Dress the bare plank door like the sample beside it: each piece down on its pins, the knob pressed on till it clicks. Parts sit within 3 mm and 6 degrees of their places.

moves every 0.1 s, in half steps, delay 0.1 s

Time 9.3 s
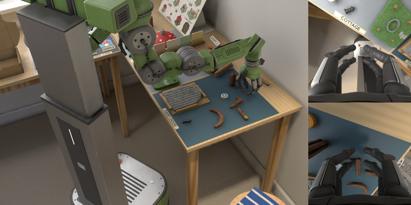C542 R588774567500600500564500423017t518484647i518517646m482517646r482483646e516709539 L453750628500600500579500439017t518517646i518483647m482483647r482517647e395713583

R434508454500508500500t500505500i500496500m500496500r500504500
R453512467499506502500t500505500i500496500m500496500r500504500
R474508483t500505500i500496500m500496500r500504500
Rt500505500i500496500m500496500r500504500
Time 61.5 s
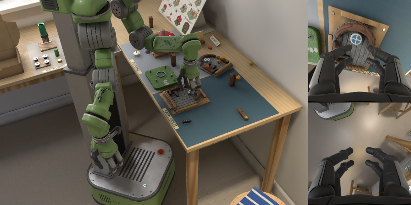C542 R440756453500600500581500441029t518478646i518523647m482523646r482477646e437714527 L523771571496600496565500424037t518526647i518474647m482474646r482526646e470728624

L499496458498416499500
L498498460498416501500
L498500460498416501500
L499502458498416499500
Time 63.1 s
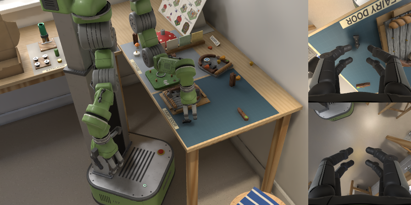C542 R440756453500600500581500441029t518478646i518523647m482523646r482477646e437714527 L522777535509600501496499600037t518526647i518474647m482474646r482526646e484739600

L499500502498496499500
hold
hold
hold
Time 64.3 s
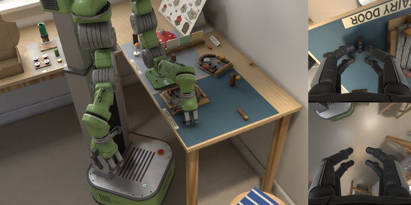C542 R440756453500600500581500441029t518478646i518523647m482523646r482477646e437714527 L522783535508600501493500600022t518519647i518481646m482482646r482520646e484741601

L499504502t500494498i500506498m500506498r500495498
Li500507498m500507498r500494498
Lt500495499
Lm500504499
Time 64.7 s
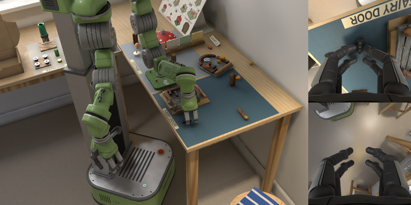C542 R440756453500600500581500441029t518478646i518523647m482523646r482477646e437714527 L522784535508600501493500600011t518514645i518487645m482488645r482514644e484741601

Lt500497500i500502500r500498500
Li500502500m500502500r500498500
L499500502t500497499i500503499m500502500r500498500
Lt500497499m500502500r500498500
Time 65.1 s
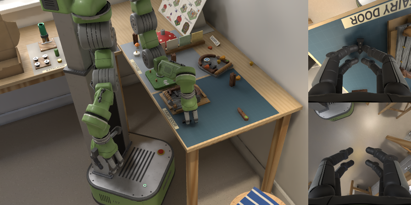C542 R440756453500600500581500441029t518478646i518523647m482523646r482477646e437714527 L522784535508600501493500600008t518513645i518489645m482491644r482511644e484741601

Lt500496499i500504499r500498500
hold
Lm500501500
Li500505499m500501500r500499500
hold
Lt500496499
L499492502i500505498m500501500r500499500
L499480502
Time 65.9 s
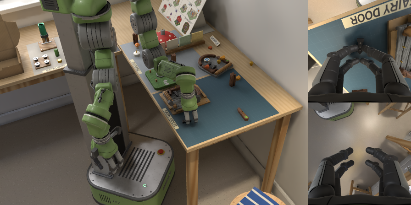C542 R440756453500600500581500441029t518478646i518523647m482523646r482477646e437714527 L522784535508600501493500600007t518512646i518489645m482493644r482509644e484741601

L497466520500516500500
L495454544500538500500
L494456571500558500500
L491466589500572500500
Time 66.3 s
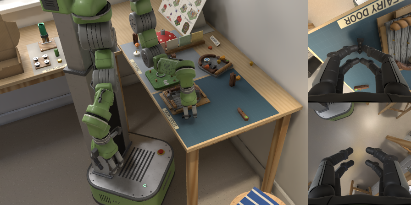C542 R440756452500600500581500441029t518478646i518523647m482523646r482477646e437714527 L522776541509600499511500599007t518512646i518489645m482493644r482509644e481740607

L491478597500580500500
L491486597500582500500
L491494597502582501500
L494502595502582501500
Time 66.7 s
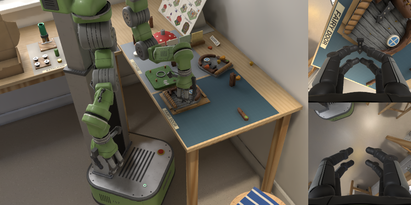C542 R440756453500600500581500441029t518478646i518523647m482523646r482477646e437714527 L520772561506600493564501576007t518512646i518489645m482493644r482509644e472738624

L493514581502570499500
L494526561501552498500
L497524534502530501500
L499510512
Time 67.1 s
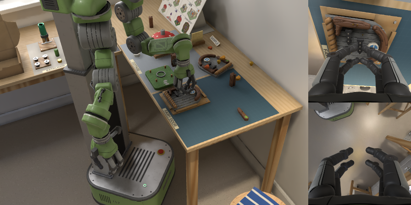C542 R440756453500600500581500441029t518478646i518523647m482523646r482477646e437714527 L519775576503600491592500540007t518512646i518489645m482493644r482509644e463737631

hold
hold
hold
L499502502
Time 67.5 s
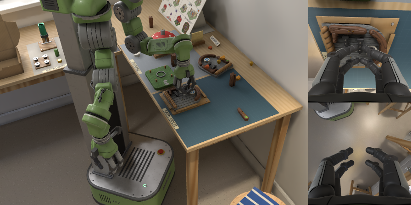C542 R440756453500600500581500441029t518478646i518523647m482523646r482477646e437714527 L519776577503600492593500538007t518512646i518489645m482493644r482509644e463737631

L499506502
L499510502
L500512500
L500510500
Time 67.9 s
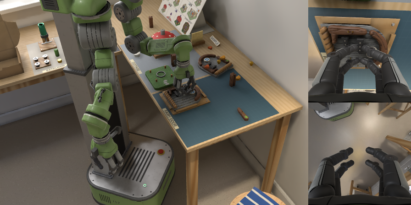C542 R440756453500600500581500441029t518478646i518523647m482523646r482477646e437714527 L518777577503600492593500538007t518512646i518489645m482493644r482509644e463737631

L499510502
L499510502
hold
Li500507497m500502499
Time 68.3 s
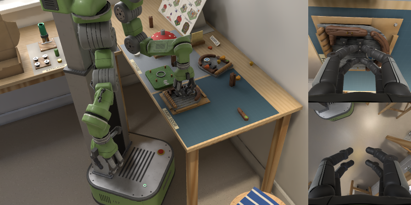C542 R440756453500600500581500441029t518478646i518523647m482523646r482477646e437714527 L519779577503600492593500538006t518511646i518489645m482493644r482509644e462738632

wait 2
L499500502t500498500i500504499m500501500
L499496502t500499500i500501500m500499500
Lt500501500i500499500r500501500
Lt500501499i500498500m500498500r500502500
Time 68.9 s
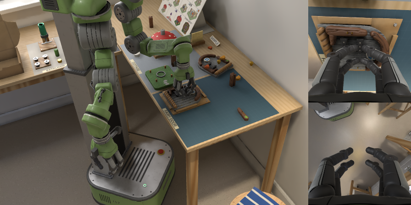C542 R440756453500600500581500441029t518478646i518523647m482523646r482477646e437714527 L519779577503600493593500538007t518512646i518489646m482494644r482509644e462738632

Lt500502499m500497500r500503500
Lt500503500i500497500m500496500r500504500
L500498500t500508500i500493500m500489501r500509501
L500494500t500507501i500492501m500489502r500509502
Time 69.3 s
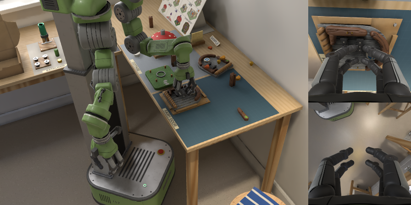C542 R440756453500600500581500441029t518478646i518523647m482523646r482477646e437714527 L519779577503600492593500538013t518515646i518486646m482490644r482512644e462738632

L498484499m500490502r500508502
L503474505t500502501
L527470522498498499500m500497501
L554474539498496499500t500501500i500499500r500502500
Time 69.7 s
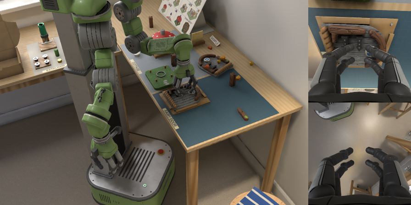C542 R440756453500600500581500441029t518478646i518523647m482523646r482477646e437714527 L520775577503600492593500538026t518521647i518479646m482480646r482520646e463737631

L577482553500490500500i500499500m500499500
L591490563501484498500m500499500
L596496569499478498500
L598500569499474498500
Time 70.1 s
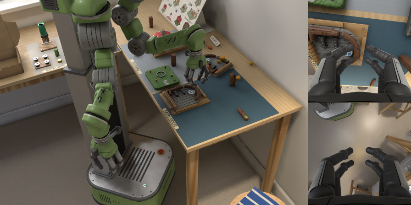C542 R440756453500600500581500441029t518478646i518523647m482523646r482477646e437714527 L539771591504599491588501548027t518522646i518478647m482478646r482522646e469736623

L598504569499466498500
L596506569501460498500
L596504567501452496500
L599504563501446496500
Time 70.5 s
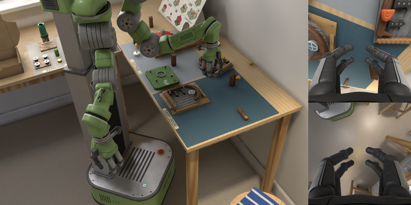C542 R440756453500600500581500441029t518478646i518523647m482523646r482477646e437714527 L558772604507599491574501568028t518522646i518478647m482478646r482522646e480736620

L600504561499440496500
L600502561499434496500
L601502557501428496500
L603502556501424496500
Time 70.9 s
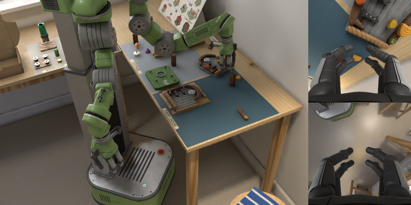C542 R440756453500600500581500441029t518478646i518523647m482523646r482477646e437714527 L579773617512599494536501593028t518522646i518478647m482478646r482522646e497736621

L603502556502420494500
L599504555502420494500
L581508544501432496500
L560510532501448496500
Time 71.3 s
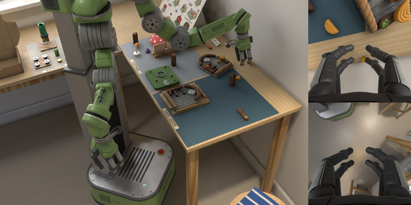C542 R440756453500600500581500441029t518478646i518523647m482523646r482477646e437714527 L603775630514599503475500597028t518522646i518478647m482478646r482522646e519729624

L531506516501472496500
L508500502501490498500
hold
L499498498
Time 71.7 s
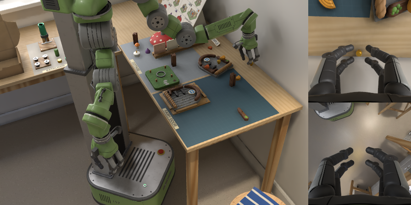C542 R440756453500600500581500441029t518478646i518523647m482523646r482477646e437714527 L607776633514599505463500593028t518522646i518478647m482478646r482522646e522728624

hold
hold
L501518498
L499534498
L499532498
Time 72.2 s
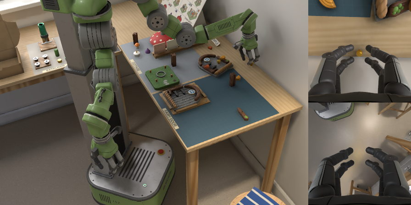C542 R440756453500600500581500441029t518478646i518523647m482523646r482477646e437714527 L607779632514599505463500593028t518522646i518478647m482478646r482522646e522728624

L498520499
hold
hold
hold
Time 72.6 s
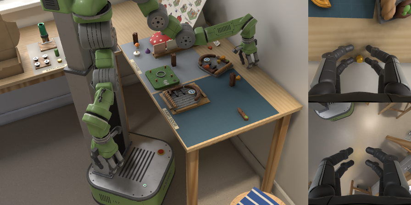C542 R440756453500600500581500441029t518478646i518523647m482523646r482477646e437714527 L607783632514599505463500593028t518522646i518478647m482478646r482522646e522729624

hold
hold
L498498499
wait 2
Lt500495500i500505500m500505500r500495500
Lt500489500i500511500m500511500r500489500
Lt500496499i500507498m500506498r500494498
Lt500486494i500522491m500522491r500479491
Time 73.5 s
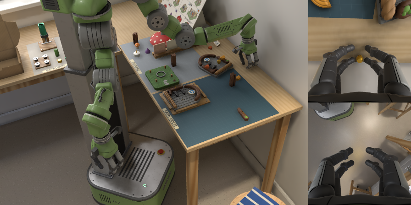C542 R440756453500600500581500441029t518478646i518523647m482523646r482477646e437714527 L607783632514599505463500593019t518517647i518482647m482482647r482518646e522729624

Lt500477487i500533479m500535479r500465479
Lt500472483i500537474m500542471r500458472
Lt500480488i500527482m500539475r500461475
Lt500488493i500517490m500532483r500468483
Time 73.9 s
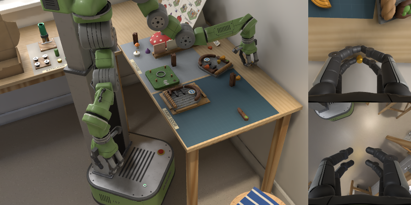C542 R440756453500600500581500441029t518478646i518523647m482523646r482477646e437714527 L607783632514599505463500593000t518507642i518497640m482486645r482515645e522729624

Lt500494497i500509496m500523490r500477490
Lt500501500i500499500m500514495r500486495
Lt500508502i500490504m500504499r500496499
Lt500509502i500488504m500503499r500497499
Lt500501500i500498501m500511496r500489496
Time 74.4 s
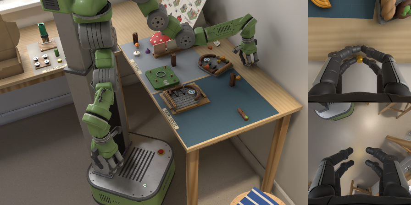C542 R440756453500600500581500441029t518478646i518523647m482523646r482477646e437714527 L607783632514599505463500593003t518512644i518493643m482485646r482516646e522729624

Lt500485493i500520489m500529486r500471486
Lt500472484i500537475m500542472r500458472
Lt500476485m500543470r500457470
Lt500485491i500521486m500536478r500464478
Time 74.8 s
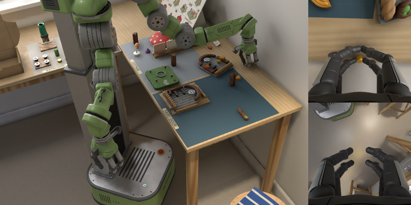C542 R440756453500600500581500441029t518478646i518523647m482523646r482477646e437714527 L607783632514599505463500593000t518507641i518497640m482486645r482515645e522729624

Lt500491495i500512493m500528485r500472485
Lt500498499i500503498m500520491r500480491
Lt500505502i500494503m500510497r500490497
Lt500510503i500487505m500503499r500498499
Lt500509503m500503499r500497499
Lt500494497i500508496m500520491r500480491
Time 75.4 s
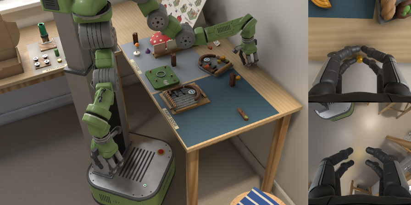C542 R440756453500600500581500441029t518478646i518523647m482523646r482477646e437714527 L607783632514599505463500593008t518514644i518490644m482485646r482516646e522729624

Lt500477489i500530482m500536479r500464479
Lt500471483i500538473m500543470r500456470
Lt500480488i500527480r500457471
Lt500486491i500520487m500536477r500464478
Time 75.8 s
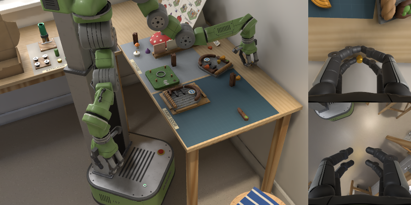C542 R440756453500600500581500441029t518478646i518523647m482523646r482477646e437714527 L607783632514599505463500593000t518507641i518497639m482486646r482514645e522729624

Lt500493496i500511494m500528485r500472486
Lt500500499i500502499m500520491r500481492
Lt500506502i500493503m500510496r500490496
Lt500511504i500486506m500502499r500498499
Lm500503499r500497499
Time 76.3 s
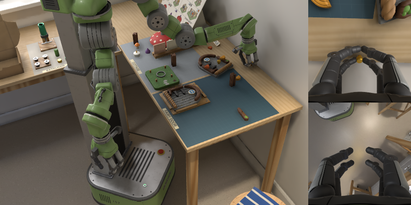C542 R440756453500600500581500441029t518478646i518523647m482523646r482477646e437714527 L607783632514599505463500593005t518513643i518492642m482485646r482516646e522729624

Lt500494497i500508496m500520491r500480491
Lt500477488i500530481m500536479r500464479
Lt500470483i500538472m500543470r500457470
Lt500480488i500527481
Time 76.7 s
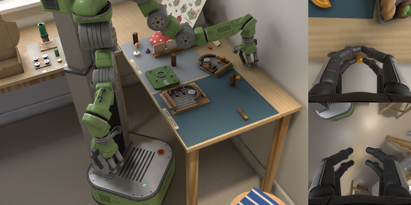C542 R440756453500600500581500441029t518478646i518523647m482523646r482477646e437714527 L607783632514599505463500593000t518507640i518498639m482486645r482515645e522729624

Lt500487493i500518489m500536478r500464479
Lt500493496i500510495m500528485r500472486
Lt500500499i500502500m500520492r500481492
Lt500507503i500493504m500510497r500490497
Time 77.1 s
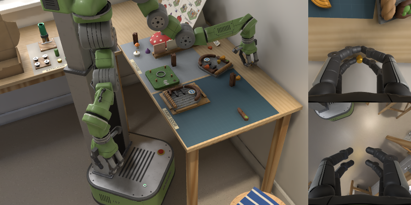C542 R440756453500600500581500441029t518478646i518523647m482523646r482477646e437714527 L607783632514599505463500593000t518508641i518497639m482486645r482515645e522729624

Lt500511504i500485506m500502499r500498499
Li500487505m500503499r500497499
Lt501493497i500508496m500520491r500480491
Lt501477488i500530481m500536478r500464479
